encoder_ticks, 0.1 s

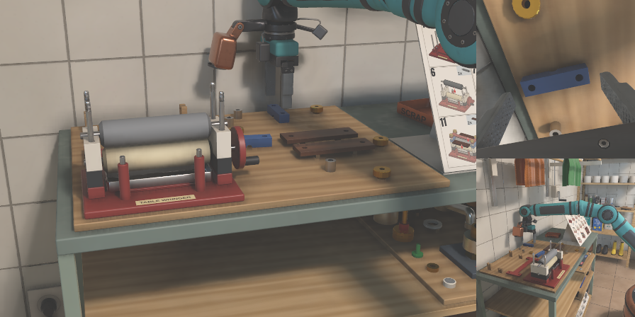R joints -5 42 53 0 85 -80, 1040 79 819, 0 0 -100, -99 10 0, 98. Camera -106 592 1149, 88 -32 -35, -35 -94 -1
1996,2522,2657,2050,3011,1143,98

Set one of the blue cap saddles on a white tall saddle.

1997,2524,2676,2050,2990,1142,98
